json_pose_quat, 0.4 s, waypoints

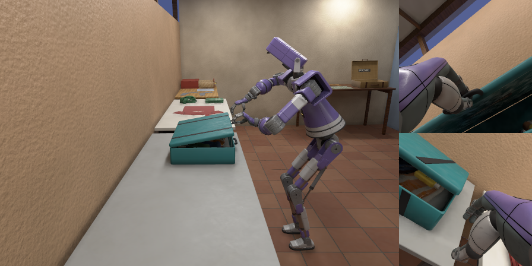R 451 -326 178, 17 0 -99, 99 0 17, 62, tips 15 8 124, 21 85 125, 4 86 125, -13 87 121. L 511 1 196, 93 1 -37, -37 0 -93, 0, tips 15 -40 124, 20 -50 125, 5 -50 124, -13 -51 122. Base. Camera 681 1952 683, 3 -96 -28, -100 -3 -2
{"right": {"position": [0.451, -0.326, 0.178], "rotation": [0.061, 0.704, 0.705, 0.061], "gripper": 0.062, "thumb": [0.015, 0.008, 0.124], "index": [0.021, 0.085, 0.125], "middle": [0.004, 0.086, 0.125], "ring": [-0.013, 0.087, 0.121]}, "left": {"position": [0.511, 0.001, 0.196], "rotation": [0.399, -0.589, 0.583, -0.393], "gripper": 0.000, "thumb": [0.015, -0.040, 0.124], "index": [0.020, -0.050, 0.125], "middle": [0.005, -0.050, 0.124], "ring": [-0.013, -0.051, 0.122]}, "base": [0.000, 0.000, 0.000]}

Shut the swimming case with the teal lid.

{"right": {"position": [0.450, -0.326, 0.178], "rotation": [0.062, 0.704, 0.705, 0.061], "gripper": 0.063}, "left": {"position": [0.506, -0.001, 0.186], "rotation": [0.400, -0.585, 0.584, -0.397], "thumb": [0.020, -0.057, 0.118], "index": [0.020, -0.040, 0.120], "middle": [0.005, -0.051, 0.123], "ring": [-0.013, -0.049, 0.121]}}
